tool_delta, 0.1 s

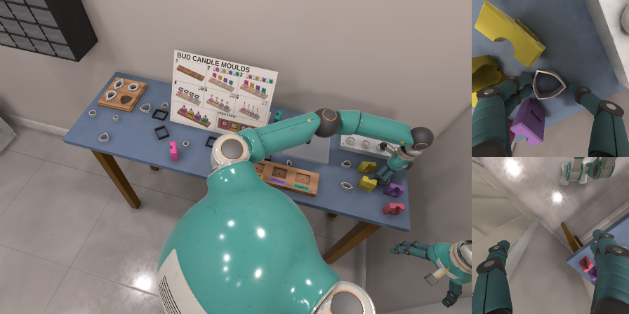R 479 718 142, 0 100 0, -53 0 85, 126, tips 0 -75 146, 12 74 147, -12 74 147. L 595 907 530, 1 100 0, 82 0 57, 58, tips 0 38 146, 12 -37 146, -12 -37 147. Base. Camera 929, 2 83 56, 100 -3 0

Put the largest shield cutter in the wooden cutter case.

R500500500 L500500503500500500501t500500500i500500500m500500500 B500500500
